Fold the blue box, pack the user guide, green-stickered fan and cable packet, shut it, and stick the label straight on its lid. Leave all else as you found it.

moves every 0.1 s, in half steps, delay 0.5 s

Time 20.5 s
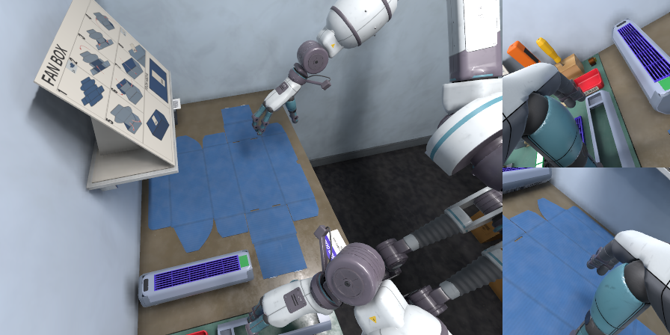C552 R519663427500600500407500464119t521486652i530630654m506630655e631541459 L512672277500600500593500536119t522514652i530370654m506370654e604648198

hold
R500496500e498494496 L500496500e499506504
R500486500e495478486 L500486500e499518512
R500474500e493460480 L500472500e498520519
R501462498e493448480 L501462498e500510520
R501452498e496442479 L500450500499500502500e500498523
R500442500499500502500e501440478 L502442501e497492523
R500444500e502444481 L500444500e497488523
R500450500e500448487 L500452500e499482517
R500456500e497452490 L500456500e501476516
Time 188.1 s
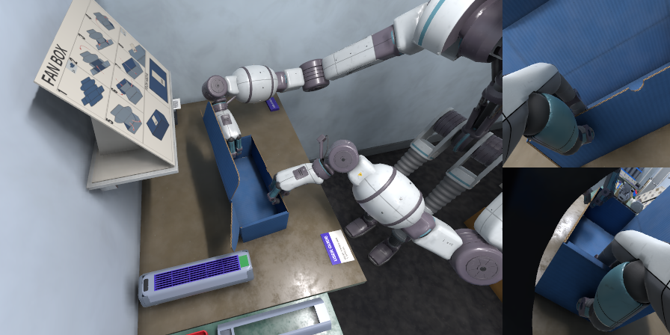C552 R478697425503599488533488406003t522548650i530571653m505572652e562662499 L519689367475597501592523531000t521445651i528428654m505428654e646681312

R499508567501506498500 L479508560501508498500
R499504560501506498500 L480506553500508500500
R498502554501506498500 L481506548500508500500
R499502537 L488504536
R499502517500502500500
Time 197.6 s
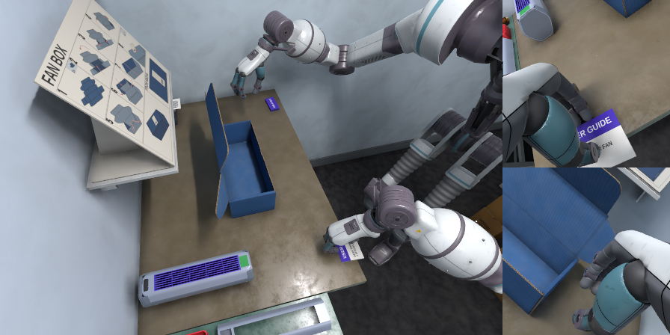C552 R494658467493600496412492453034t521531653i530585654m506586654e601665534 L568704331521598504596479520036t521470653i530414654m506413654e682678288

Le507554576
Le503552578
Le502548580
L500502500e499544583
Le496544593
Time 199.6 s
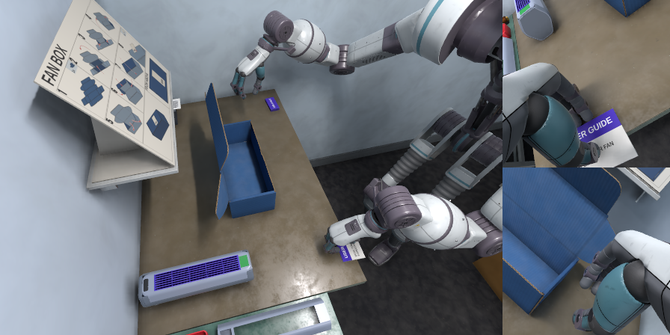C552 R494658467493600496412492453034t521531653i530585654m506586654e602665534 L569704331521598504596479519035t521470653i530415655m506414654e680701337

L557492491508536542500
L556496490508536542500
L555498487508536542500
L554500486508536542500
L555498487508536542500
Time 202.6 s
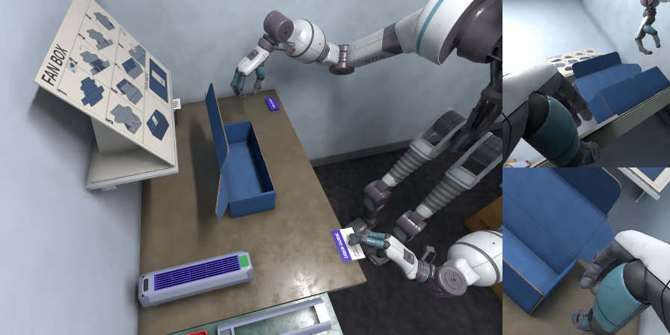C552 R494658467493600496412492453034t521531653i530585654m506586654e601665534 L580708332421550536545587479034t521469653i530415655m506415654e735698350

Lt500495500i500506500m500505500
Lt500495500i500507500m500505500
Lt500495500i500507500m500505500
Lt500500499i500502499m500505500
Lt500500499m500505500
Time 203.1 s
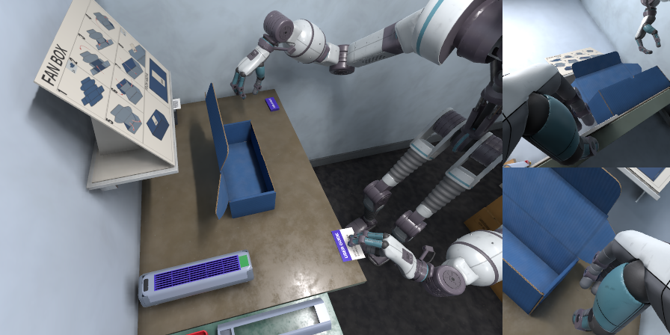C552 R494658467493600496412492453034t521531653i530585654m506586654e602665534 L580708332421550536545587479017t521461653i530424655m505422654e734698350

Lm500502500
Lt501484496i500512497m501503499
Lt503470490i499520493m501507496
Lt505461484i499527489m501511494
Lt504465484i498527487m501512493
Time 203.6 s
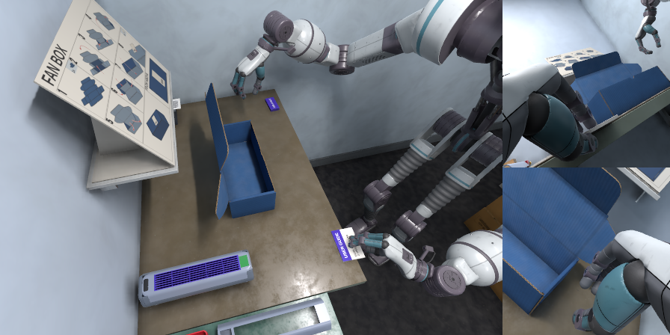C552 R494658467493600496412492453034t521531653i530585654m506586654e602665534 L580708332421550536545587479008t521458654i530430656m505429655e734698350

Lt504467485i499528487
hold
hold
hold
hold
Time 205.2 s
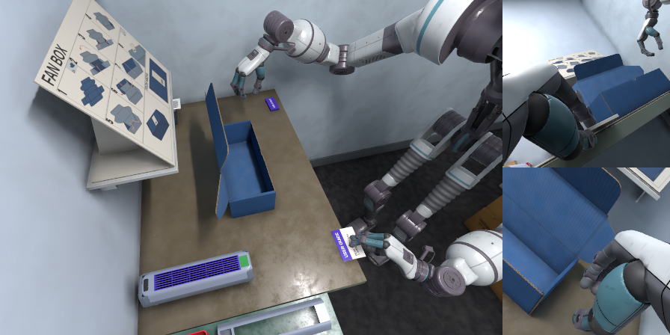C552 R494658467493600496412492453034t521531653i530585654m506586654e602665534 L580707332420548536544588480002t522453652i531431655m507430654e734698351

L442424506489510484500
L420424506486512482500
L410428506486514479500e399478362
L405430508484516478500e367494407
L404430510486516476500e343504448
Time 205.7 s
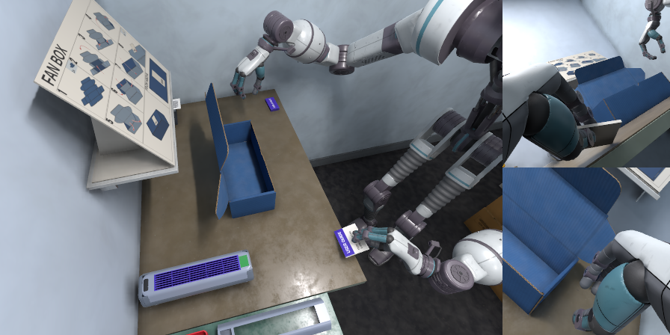C552 R494658467493600496412492453034t521531653i530585654m506586654e601665534 L580697333421551536546586479000t522451651i531432655m507430654e737696345

L403430511486514476500e335494451
L401428510484514478500e336470434
L400432512483514477500e336452431
L401434517483516477500e333442442
L402440536486518479500i497527487m500513493
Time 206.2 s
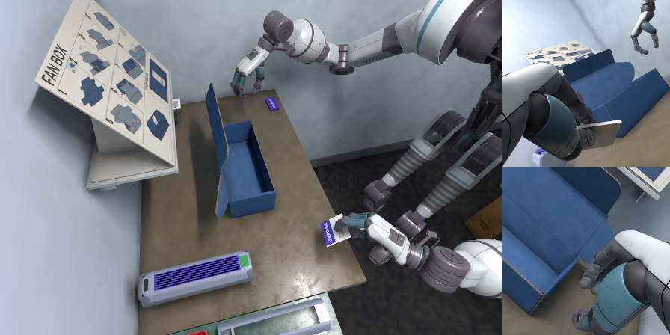C552 R494658467493600496412492453034t521531653i530585654m506586654e601665534 L561680334435567537556574464000t522451651i531432655m506430654e717693314

L408452558486518482500
L419468579488518486500
L432480594490518493500
L442494602494518495500
L445498604494518498500
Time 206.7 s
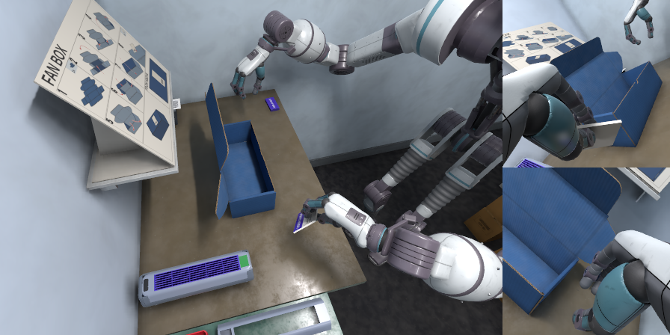C552 R494658467493600496412492453034t521531653i530585654m506586654e601665534 L537664337456583534564555447000t522451651i531432655m506430654e675685300

L445498607494518498500e419450511
L446498610494518498500e418424482
L445496604495518496500e415424495
L446500603495518496500e415448535
L445498607495518496500
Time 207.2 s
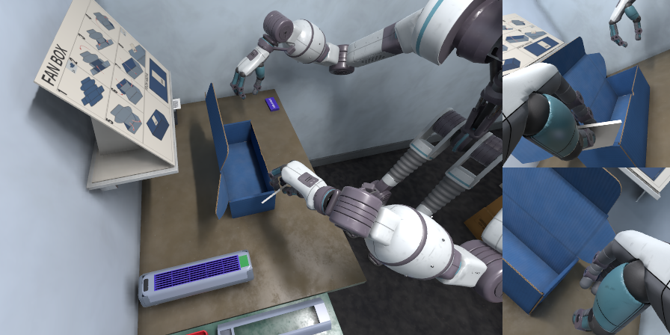C552 R494658467493600496412492453034t521531653i530585654m506586654e601665534 L518657357472591531560542432000t522451651i531433655m505431654e642673301

L447500608495518496500t505472488
L447498608495518496500
L447498605494518498500e422438566
L461498576496512499500e444442537
L482498534e474468510
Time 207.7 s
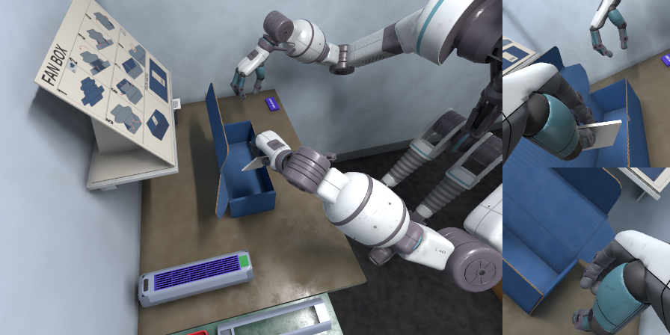C552 R494658467493600496412492453034t521531653i530585654m506586654e601665534 L504657383480593530549536421000t522451651i531433655m505431654e620659305

hold
hold
hold
L500534500e507498485
L499566502m502514492e511504483
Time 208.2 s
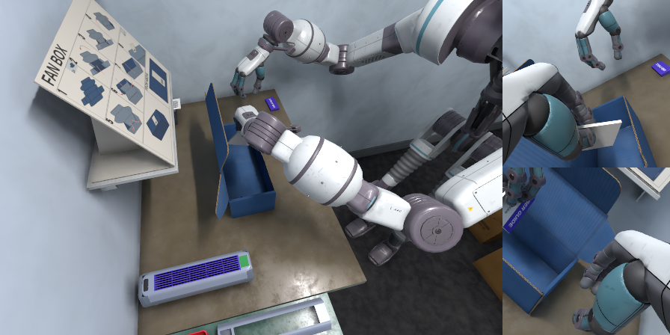C552 R494658467493600496412492454034t521531653i530585654m506586654e601665534 L491657409488595528538530413000t522451651i531433655m505431654e600645322

L500586497e515520494
L501584498e517532508
L501576498
L500566500
L501556498
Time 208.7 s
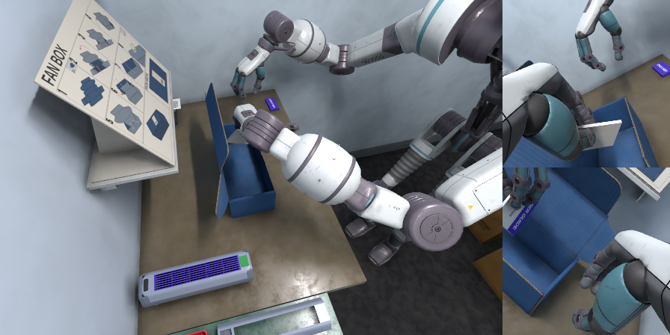C552 R494658467493600496412492453034t521531653i530585654m506586654e601665534 L491657409487595528538531413000t522451651i531433655m505431654e600644321

L501548498
L501542498
L501538496t504479492i498521491m499510495
L503534490t501493498i499507498m500504499
L503526482t499500500i499499500m501500500
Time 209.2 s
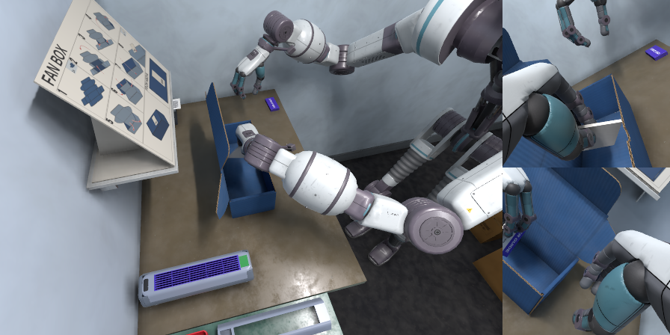C552 R494658467493600496412492453034t521531653i530585654m506586654e601665534 L491678409488595528538531413000t522451652i531433655m507431653e604651322

L503524480m501499500
L502528484t501499500i499498500
L500526487t501500499i499499499m500499499
L500524490
L502524491t501502499i499496500m500495500
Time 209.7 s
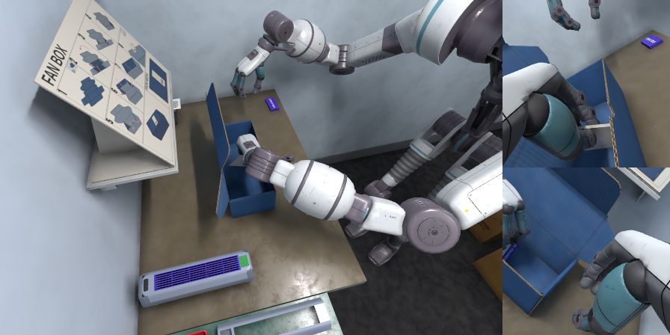C552 R494658467493600496412492453034t521531653i530585654m506586654e602665534 L491688408488595528538531413000t522452652i536435655m507431653e606655324

L502522494t501508500i499489499m499490501
L500524497t500513500i499484498m499488501
L497522498t500508501i498492499m498497501
L498518493t499504501m499498501
L501514486t500503501i500500501m499496500
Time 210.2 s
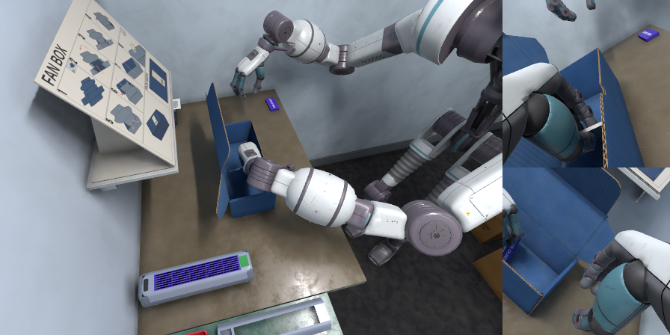C552 R494658467493600496412492453034t521531653i530585654m506586654e602665534 L492695404488595528538531413005t521455652i532430655m508429653e608657323

L506508476t500506500i500496501m500491500e508500483
L508504470t500509500i500492500m500489500e510498477
L508500466t500508500i500493500
L508500470t500504500m500497500
L503500480
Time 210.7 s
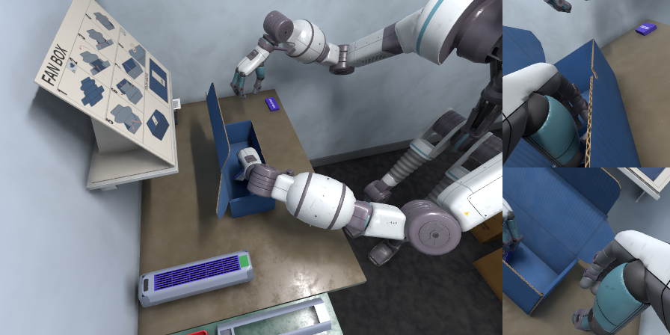C552 R494658467493600496412492453034t521531653i530585654m506586654e602665534 L492700403488595528538531413027t522466653i529417654m506420654e609659324

hold
L500500500
hold
hold
L501456498
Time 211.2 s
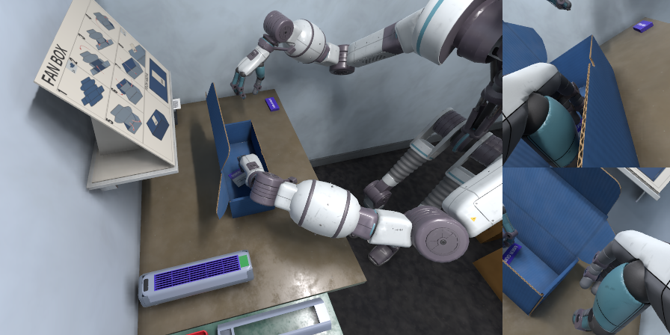C552 R494658467493600496412492453034t521531653i530585654m506586654e602665534 L494701396487595528538531413046t521475653i530410654m506408654e612659319

L503410500
L503380500
L506388502e483460469
L504388501e479456471
L502394501e480456477
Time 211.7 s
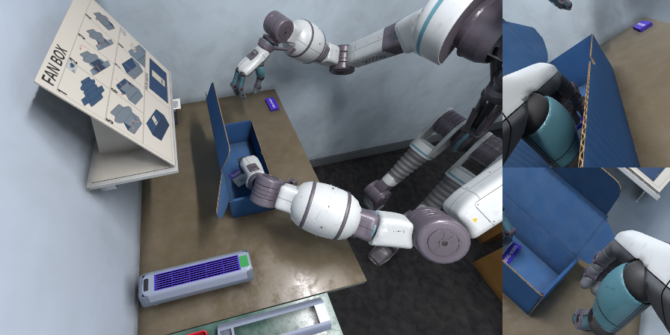C552 R494658467493600496412492453034t521531653i530585654m506586654e602665534 L494701395488595528538531413046t521475653i530409654m506408654e612659319

L502430501
hold
hold
hold
hold
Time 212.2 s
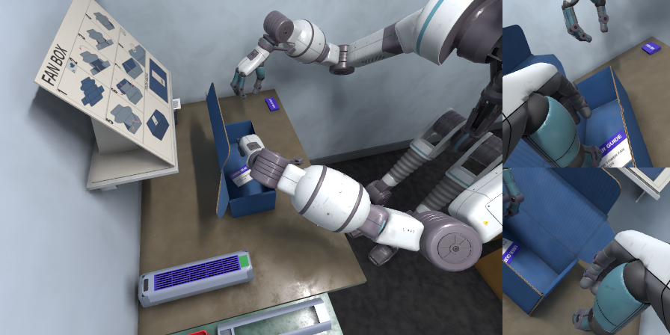C552 R494658467493600496412492453034t521531653i530585654m506586654e602665534 L495673395487595528538531413046t521475653i530409654m506409654e609651312

L500500500
hold
R498500499 L500500497 B500500499
R495500494 L499500494 B500501497
R493500490500498500500 L497500490500498500500 B500503495
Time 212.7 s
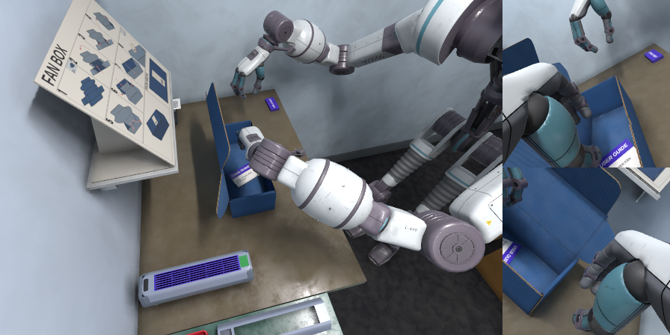C552 R494658467493600496412492453034t521531653i530585654m506586654e601665534 L495667395487595528538531413046t521475653i530409654m506409654e607647310

R491500485500496500500 L498500486500496500500 B500504492
R489500481500496500500 L497500480500496500500 B500505490
R486500479500496500500 L497500478500496500500 B499505488
R482500474500494500500 L497500475500494500500 B499506486
R479498471499494502500e474498488 L496500472500492500500 B499507484
R479500469499494502500e471498485 L496500469500492500500 B500509482
R477500464500492500500e470496487 L497500465500494500500 B500509481
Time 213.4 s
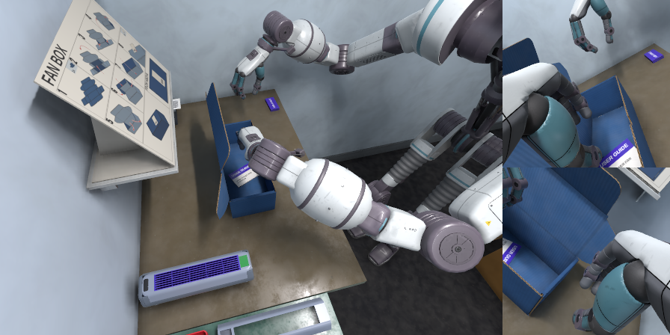C552 R494658467493600496412492453034t521531653i530585654m506586654e602664534 L494667395488595528538531413046t521475653i530409654m506409654e607647310

R475500463500492500500 L496500462500492500500 B500510479
R472500461500492500500 L495500461500492500500 B499510478
R473502459500492500500 L496502462500492500500 B499511477
R472498458499490502500 L496500459500490500500 B499511476
R470498457499490502500 L494500455500490500500 B500511475
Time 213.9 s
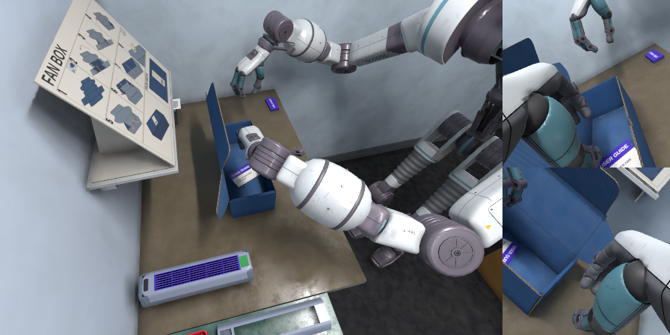C552 R494658468493600495412491454034t521531653i530585654m506586654e603663534 L494667395488595528538531413046t521475653i530409654m506409654e606647307

R470500454500490500500 L494500455500490500500 B500512474
R470500454500490500500 L493500454500490500500 B499512475
R470500454500490500500 L494500455500490500500 B499512475
R471500455499490502500 L497498455500490500500 B499512475
R470500457499490502500 L496500456500490500500 B499512474
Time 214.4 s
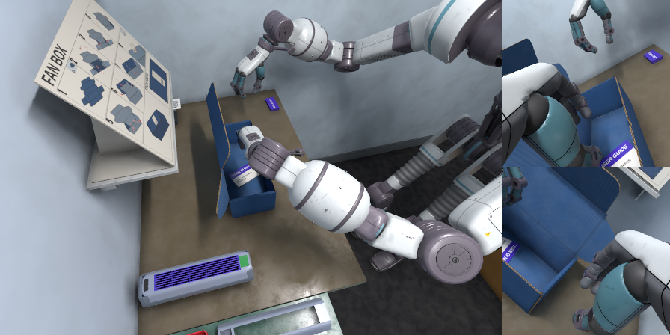C552 R494658468493600496412492454034t521531653i530585654m506586654e606660532 L495667396488595528538531413046t521475653i530409654m506409654e603648304

R470502457499490502500 L493502457500490500500e514498468 B499511475
R469500458500492500500 L493500460500492500500 B500511476
R471500460500492500500 L495500461500492500500 B500511477
R472498461500492500500 L495500464500492500500 B500510478
R475500463499492502500 L495502464500492500500 B499509480
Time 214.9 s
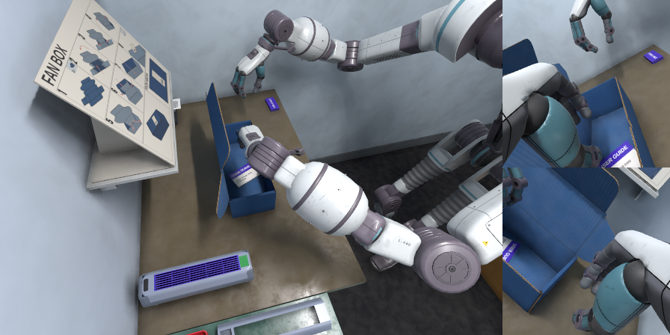C552 R494658468493600496412492454034t521531653i530585654m506586654e609658530 L494667396488595528538531413046t521475653i530409654m506409654e600648299

R479500469499492502500 L496498466500492500500 B499509481
R481502473500494500500 L498500470500494500500 B499508483
R481498475500494500500 L498500473500494500500 B500507484
R483502477 L497502478500494500500 B500506487
R485500481499496502500 L495502481 B500506488
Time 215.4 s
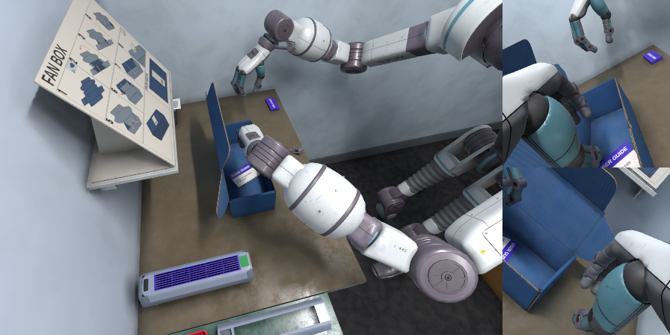C552 R494658469493600496411492454034t521531653i530585654m506586654e612658525 L494667397488595528537531412046t521475653i530409654m506409654e597648295

R488502483500496500500 L497500485500498500500 B500505491
R491498488 L499500489500498500500 B500503493
R493498492500498500500 L499500492 B499502495
hold
R500502500
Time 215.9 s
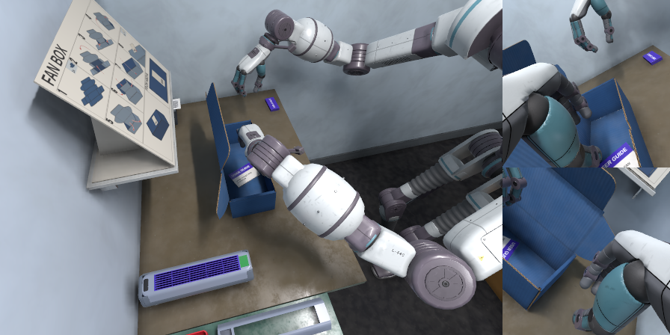C552 R494658470493600496411492455034t521531653i530585654m506586654e614658522 L495667397488595528537531412046t521475653i530409654m506409654e595649292

hold
hold
hold
hold
hold
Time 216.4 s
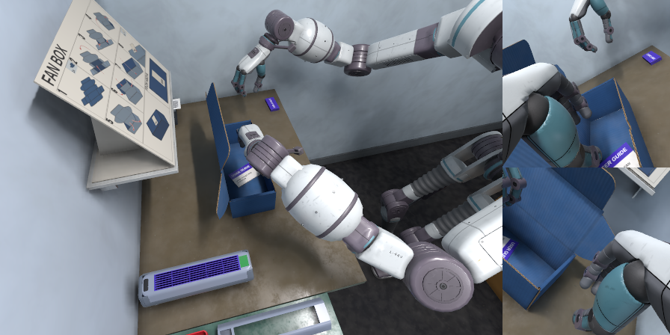C552 R494658470493600496411492455034t521531653i530585654m506586654e615658520 L494667398488595529536531412046t521475653i530409654m506409654e594649291

L507494455497494498500
L513488411492486494500
L518482382490482493500
L519482386490482493500
L518484388490482493500
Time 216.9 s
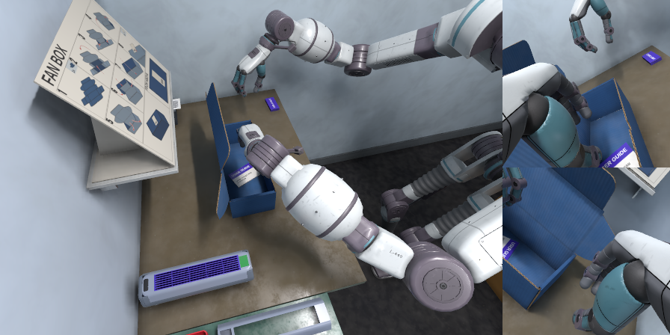C552 R494658470493600496411492455034t521531653i530585654m506586654e615658520 L494667398488595529536531412046t521475653i530409654m506409654e594649291

L517486389489482491500e536470427
L515486388489482491500
L517484387489484491500
L517484387490484493500
L515484388489482491500
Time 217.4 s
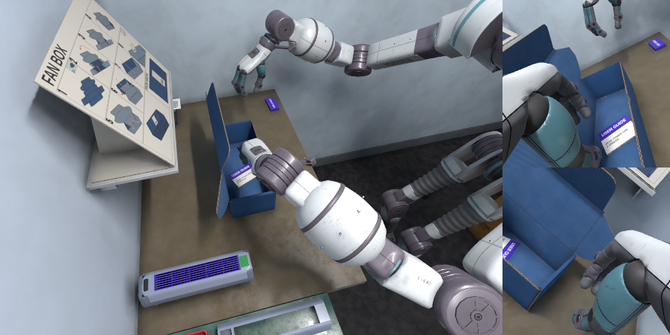C552 R495658470493600496411491455034t521531653i530585654m506586654e615658520 L498664375490597521548523416046t521475653i530409654m506409654e600646278

L514484390489482491500
L513484389488484493500
L503486388489492494500e527462455
L489488393490502493500
L461488407492520494500
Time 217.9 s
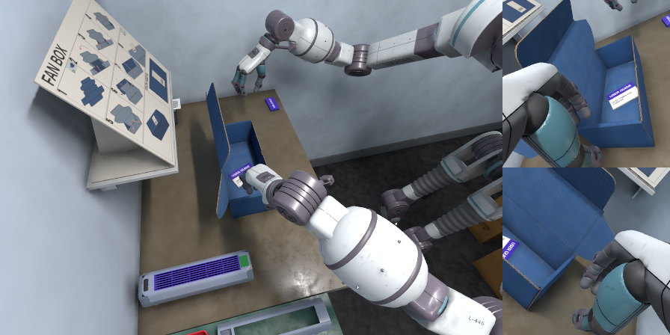C552 R495658470493600496411491455034t521531653i530585654m506586654e615658520 L503660346493599511562513423046t521475653i530409654m506409654e610640260

L435494427492538497500
L416500455496550499500
L407506474497550500500t500501500i500498500m500499500
L402520480496544502500t500505500i500494500m500495500
L401536482495530506500t500508500i500491500m500492500
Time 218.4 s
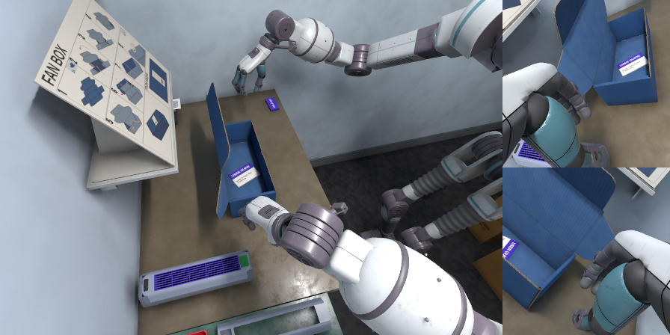C552 R495658470493600496411491455034t521531653i530585654m506586654e615658520 L504656317499600502568503426046t521475653i530409654m506409654e618631249

L408558485493506512500t500511500i500490500m500489500
L420568486492486514500t500512500i500489500m500489500
L453550489493484512500t500512500i500489500m500489500
L482520497t500512500i500489500m500489500
L497502500t500511500i500489500m500489500
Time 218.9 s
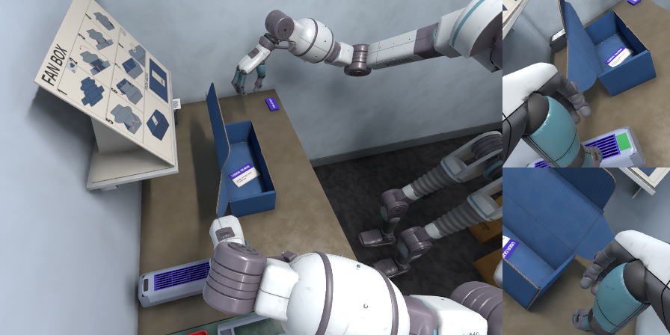C552 R494658470493600496411492455034t521531653i530585654m506586654e615658520 L482658306499600500534501406051t521478653i530406654m506406654e598624263

Lt500511500i500489500m500489500
Lt500508500m500492500
hold
hold
L484518498496508512500
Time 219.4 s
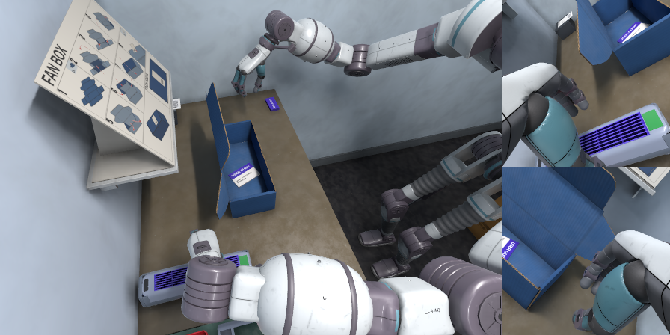C552 R494658470493600496411492455034t521531653i530585654m506586654e615658520 L469668303491600497539500408086t521495653i530389655m506389655e590624274

L468536498493514522500
L460550499491518528500e496516515
L459548501491516528500
L464550498492514527500
L471554498493512522500
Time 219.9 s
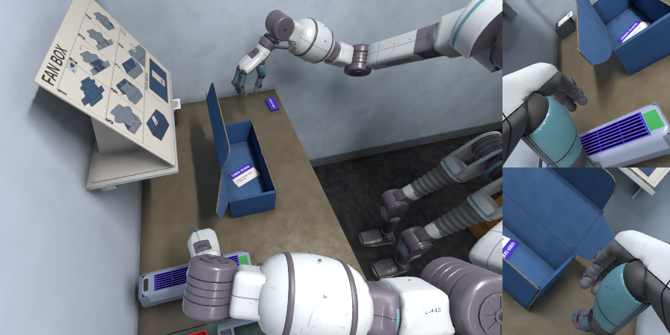C552 R494658470493600496411492455034t521531653i530585654m506586654e615658520 L468669303491600496539500408105t521505653i530380655m506379655e590624274

L484552498495508514500
L492550501
L499550502
L500552500
L500550500
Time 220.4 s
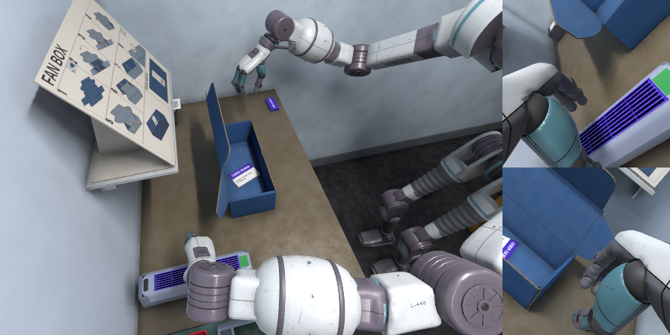C552 R494658470493600496411492455034t521531653i530585654m506586654e615658520 L458681302468594492525500403105t521505653i530380655m506379655e589628278

L500546500
L500530500
L500512500
hold
Lt500498500i500502500m500502500
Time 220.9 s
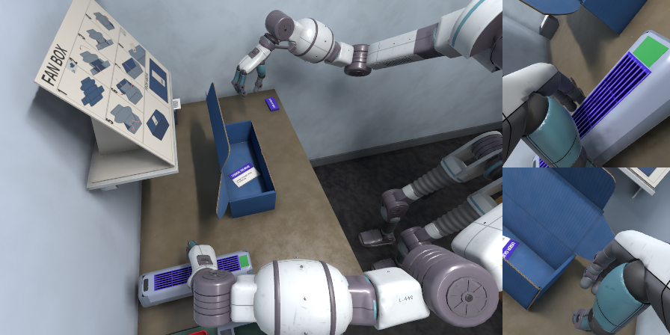C552 R495658470493600496411492455034t521531653i530585654m506586654e615658520 L456693302464593491523500403105t521505653i530380655m506379655e588632283

Lt500494500i500505500m500505500
Lt500491500i500508500m500508500
Lt500490500i500510500m500510500
Lt500489500i500511500m500511500
Lt500489500i500504500m500499500
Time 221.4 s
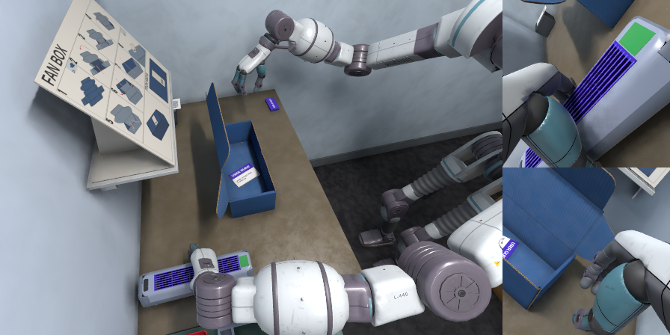C552 R495658470493600496411492455034t521531653i530585654m506586654e615658520 L456699302464593491523500403105t521505653i530380655m506379655e588634285

Lt500495500i500503500m500501499
Lt501481500i500512500m500507499
L500500500502500501500t502468497i500523499m500514499
Lt502463496i500527499m500515499
Lt502461495i499527498m500516499
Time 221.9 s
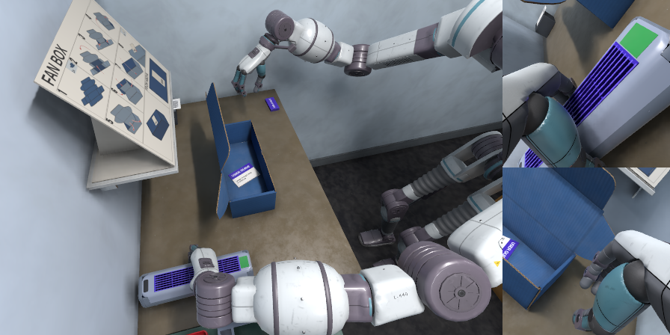C552 R495658470493600496411492455034t521531653i530585654m506586654e615658520 L456699303464593491523500403084t521494653i530391654m506389655e588634285

hold
Lt502461494
hold
hold
hold
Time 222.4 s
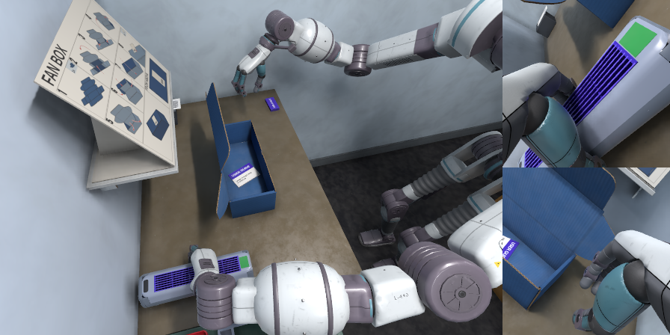C552 R495658470493600496411492455034t521531653i530585654m506586654e615658520 L456699303463593492523500403080t521492653i530392655m506389654e588635285

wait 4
L500466500
L500434500e504478472
L500410500e504468468
L506412499e505470471
L513416503e507480468
L523418503e517486458
L547428508e537498442
L571430509
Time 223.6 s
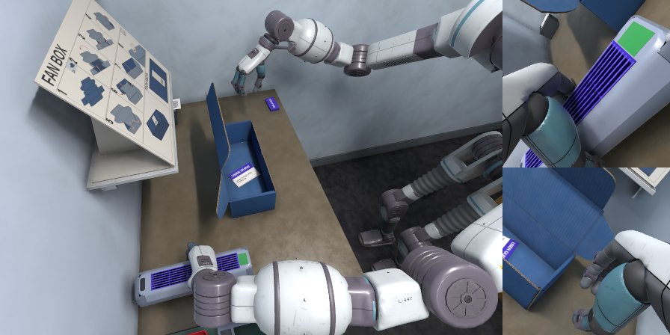C552 R494658470493600496411492455034t521531653i530585654m506586654e615658520 L456691302463593491523500403080t522491653i530392655m506389655e589633283

L594448512500496500500
L605460515500488500500
L609476519501474498500
L607482519503462500500
L597492519503454500500e582506437
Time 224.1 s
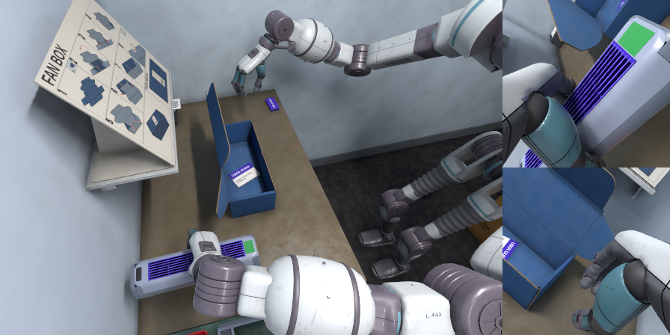C552 R494658470493600496411492455034t521531653i530585654m506586654e615658520 L462671304463593491523500403080t522491653i530392655m506389655e593629272

L583496521501450498500
L571496529501450498500
L561498539503450500500
L552500547503448500500
L543498559501448498500
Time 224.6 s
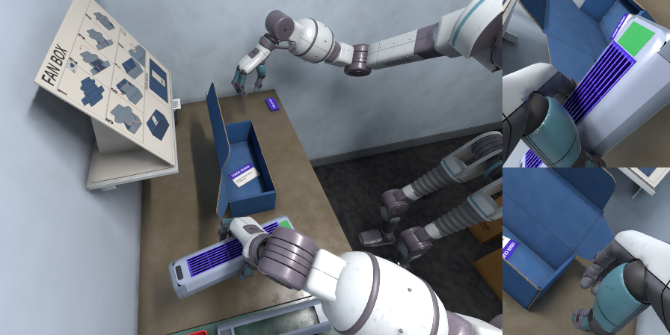C552 R494658470493600495411491455034t521531653i530585654m506586654e615658520 L488664308465592483543499410080t522491653i530392655m506389655e615633252

L535498572501448498500
L528496582498448499500
L522496593498446499500
L515496602498448499500
L507498612498450499500e416530612
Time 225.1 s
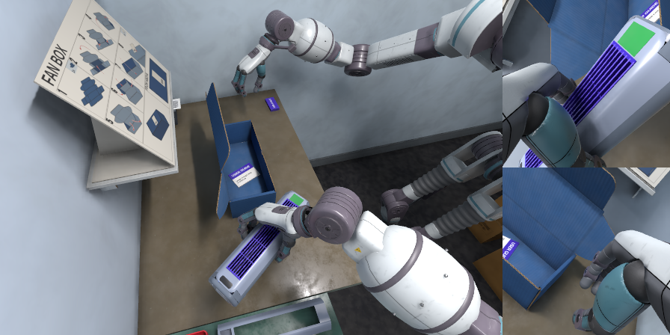C552 R495658470493600496411492455034t521531653i530585654m506586654e615658520 L505664316476593471578500438080t522491653i530392655m506389655e625637247

L499496616498454499500e413522622
L490496618498462499500e417514628
L481498617498470499500e424508628
L469496615497476500500e430496623
L463498613498482499500e439490622
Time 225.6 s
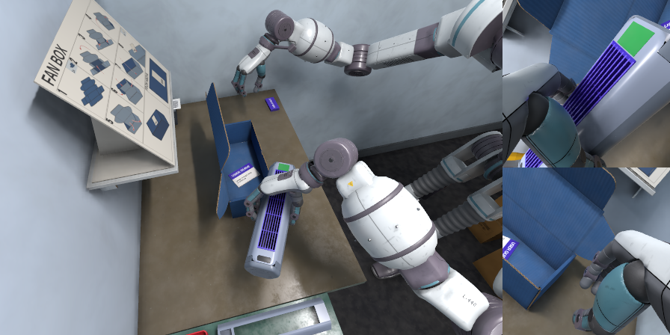C552 R494658470493600496411492455034t521531653i530585654m506586654e615658520 L512664337492593464598500479080t522491653i530392655m506389655e612646264

L462496612498484499500e447484618
L463498610498486499500e452482617
L459498609499488502500e458478617
L458500607500488500500e465476614
L459498592t500461494m501515498e474472599
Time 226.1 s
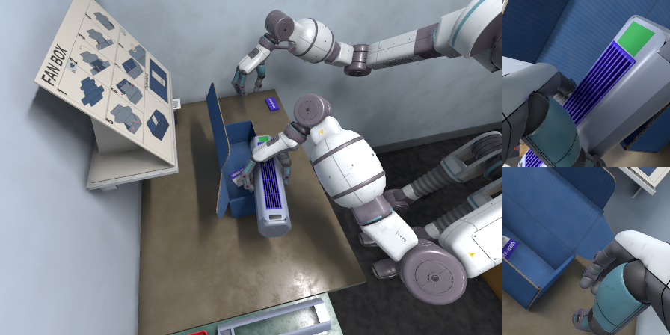C552 R494658470493600496411492455034t521531653i530585654m506586654e615658520 L508664363502593463600500507080t522491653i530392655m506389655e593650294

L461502576500496500500e479470580
L461504563e476456554
L463506555500500503500e472446539
L473502535e480458520
L489498514
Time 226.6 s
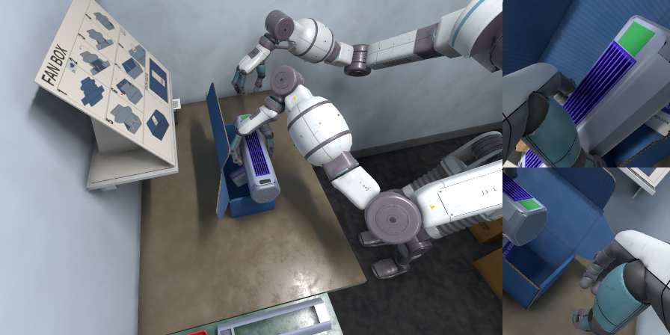C552 R494658470493600496411492455034t521531653i530585654m506586654e615658520 L498664390508593463598499521080t522491653i530392655m506389655e581645324

hold
hold
hold
hold
hold
